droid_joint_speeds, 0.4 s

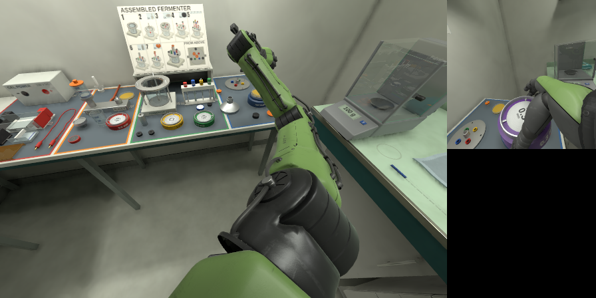R joints 36 66 89 -105 110, 453 -696 251, 48 -52 -71, -62 -77 14, 96, tips 8 -19 119, 21 116 118, 4 103 123, -14 99 121. Torso joints 625. Base. Camera 101 -60 517, 43 -50 -75, -76 -65 0

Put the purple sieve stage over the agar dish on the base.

[0.03, -0.02, -0.13, 0.14, -0.03, 0.00, 0.000, 0.000, 0.000, 0.000, 0.000, 0.000, 0.000, 0.000, 0.000, 0.000, 0.000, 0.000, 0.000, 0.000, 0.000, -0.006]
